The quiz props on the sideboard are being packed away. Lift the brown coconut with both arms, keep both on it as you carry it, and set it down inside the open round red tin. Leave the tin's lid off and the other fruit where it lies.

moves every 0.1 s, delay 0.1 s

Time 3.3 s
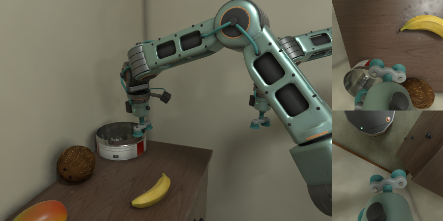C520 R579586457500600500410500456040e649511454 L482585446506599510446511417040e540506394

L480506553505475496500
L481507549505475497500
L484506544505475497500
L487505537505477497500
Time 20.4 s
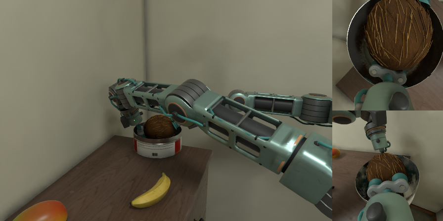C520 R504597485406531489485488598040e628576467 L479606480534593516517511402040e515552407

R492509492 L508503503501502501500
R492507493 L508500504
hold
hold
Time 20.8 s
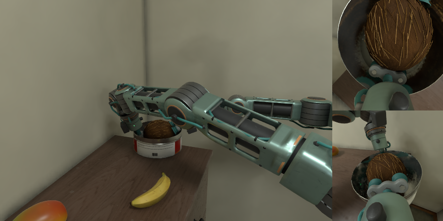C520 R504600485405531489485488598040e627578466 L479610480534593517516512402040e515553407

R496503494 L505498503
R500501495 L501500502
R503499497 L498500501
R507497499 L495499500
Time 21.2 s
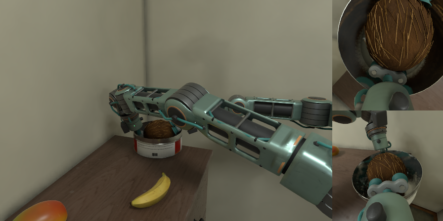C520 R504600485406531489485488598040e628578467 L479610480534593517515512402040e515554408

R510492500 L495497500
R512488502 L496492500
R515485501501500499500 L498482499
R519485500501500497500e519493515 L499471499
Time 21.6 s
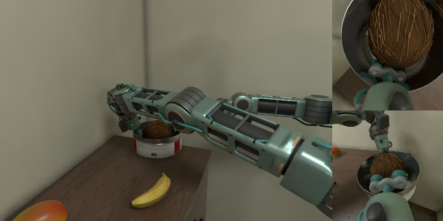C520 R508597485406531489485488598040e633577472 L477608480534593517515512402040e515556408

R529483497500500495500e526492520 L502462498499500502500
R538483495500500492500 L506459498498500504500
R543485493500500489500 L512461498498500506500
R544488491500500486500 L517465499498500506500
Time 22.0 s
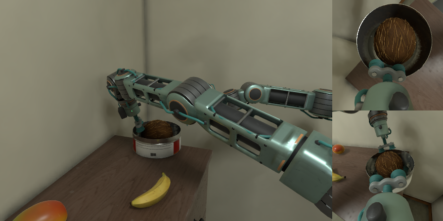C520 R520590484408538490485489598040e645573481 L478594480531594515515511402040e517548408

R544491490500500485500 L527472501497500507500
R544492490500500484500 L536478505496500510500
R545493490500501484500 L542484506496501511500
R546494489500501485500 L544490507496501511500
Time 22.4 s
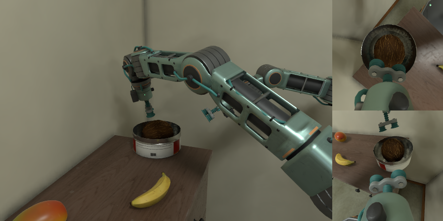C520 R539586480418556491484492598040e657563487 L489582480520597511514509401040e527528406

R544496488500500485500 L543498508496500511500
R543497488500500484500 L543504509496500511500
R544497488500501484500e512480499 L542510508496500510500
R543497488499501484500e513476497 L540514507496500510500e545492515
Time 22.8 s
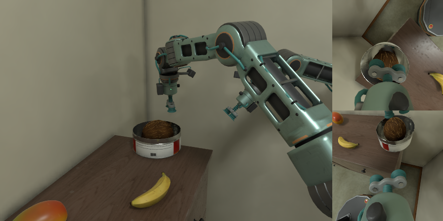C520 R558584475431572492483495598040e666553488 L508580484503600505512505401040e545515409

R536498489499501484500e509468493 L532516506496501511500e543497516
R528499491500500484500e504467490 L523516504496501510500e535501513
R519500494500500488500e501474490 L514514502497500507500
R511500496500500492500e500483493 L507509501499500505500
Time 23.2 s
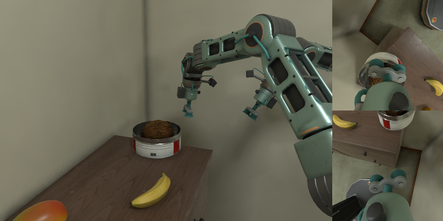C520 R574583470449586493484499599040e670542486 L522587486487599499511501401040e563513415

R505499498e499491496 L503504500
L501501500
R500500500
hold
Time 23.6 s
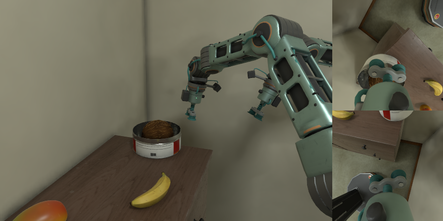C520 R577583469455589493484500599040e671537484 L524589486483598499511500401040e567513417

R500500500 L500502500
L499513498
L496526496
L494534497
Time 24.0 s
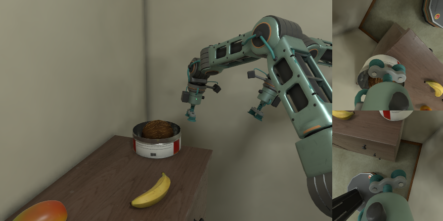C520 R577583469455589493484500599040e671537484 L524592486483599499511500401040e566514417

L492535499
L492526499
L491515498
L490506498
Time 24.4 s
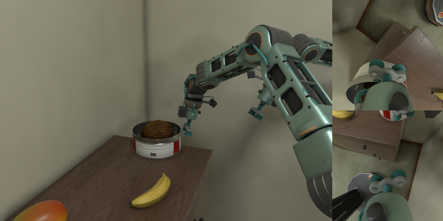C520 R577583469455589493484500599040e671537484 L521605485483599498511500401040e564519421

L487501498
L481500498
L475500498
L471500497
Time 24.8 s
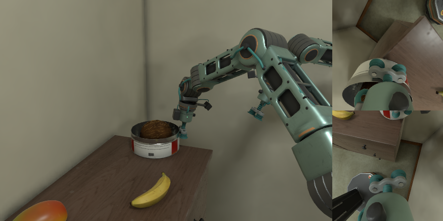C520 R577583469455589493484500599040e671537484 L515607485483599499511500401040e560521422

L471501496
L471501496
L472501497
L472500497
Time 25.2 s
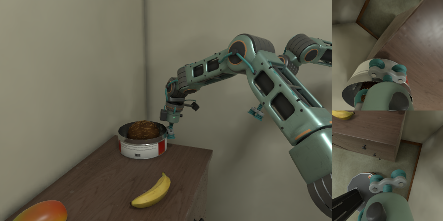C520 R577583469455589493484500599040e671537484 L503607483483599499511500401040e553525421

L473500497
L475500497
L478500497
L484500498
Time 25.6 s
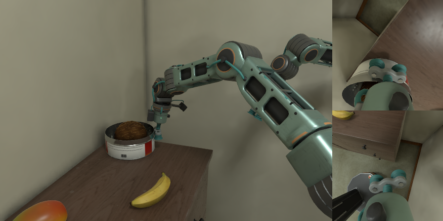C520 R577583469455589493484500599040e671537484 L491607482483599499511500401040e545529421

L491500499
L500496500
L507489501
L514475502
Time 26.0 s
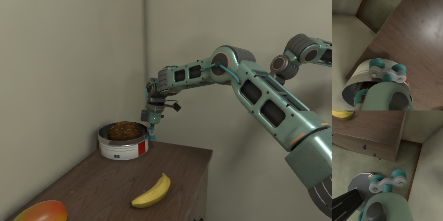C520 R577583469455589493484500599040e671537484 L487606481483599499511500401040e543531420

L518463502
L521457502
L521459502
L519468502
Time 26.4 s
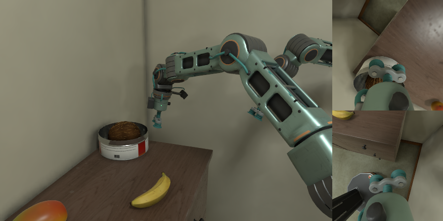C520 R577583469455589493484500599040e671537484 L494592482483598499511501401040e548522418

L515478502
L508489501
hold
hold
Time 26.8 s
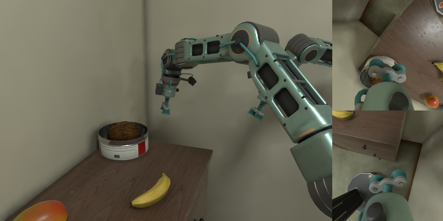C520 R577583469455589493484500599040e671537484 L500582483483598499511501401040e553517415

hold
hold
hold
hold
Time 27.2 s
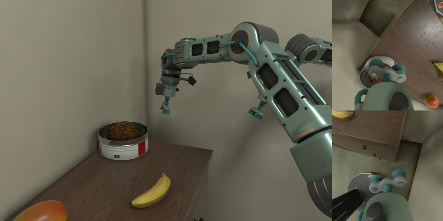C520 R577583469455589493484500599040e671537484 L500582483483599499511500401040e553517415

hold
hold
hold
hold
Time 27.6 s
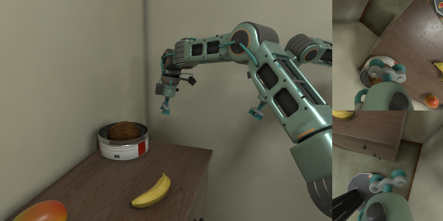C520 R577583469455589493484500599040e671537484 L500582483483599499511500401040e553517415

hold
hold
hold
hold
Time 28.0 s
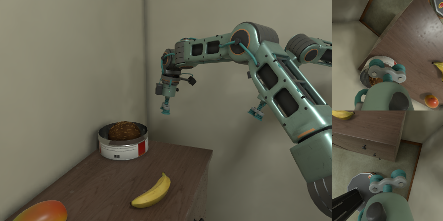C520 R577583469455589493484500599040e671537484 L500582483483599499511500401040e553517415

done
